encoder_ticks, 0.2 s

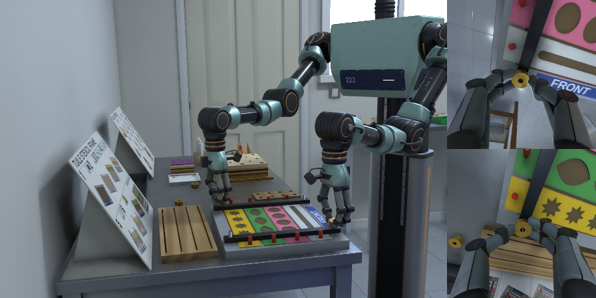R joints 51 -6 41 -4 -92 -72, 656 -177 59, 0 0 -100, 22 97 0, 19, tips 0 -18 144, 12 18 145, -12 18 146. L joints 30 -10 77 -9 -107 72, 567 163 59, 0 0 -100, -35 -94 0, 19, tips 0 19 144, 12 -17 145, -12 -18 145. Torso joints 800. Base. Camera 1433 750 450, -64 -74 -20, -75 66 -3
2633,1979,2509,2006,1000,1224,19,0,-18,144,12,18,145,-12,18,146,2390,1931,2920,1940,831,2869,19,0,19,144,12,-17,145,-12,-18,145,800,0,0,2048

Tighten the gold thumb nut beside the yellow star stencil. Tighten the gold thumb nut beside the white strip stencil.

2631,1978,2514,2001,1000,1560,4,0,4,134,12,1,139,-12,-1,139,2389,1933,2922,1940,832,2532,4,0,-7,132,12,2,138,-12,2,138,800,0,0,2048
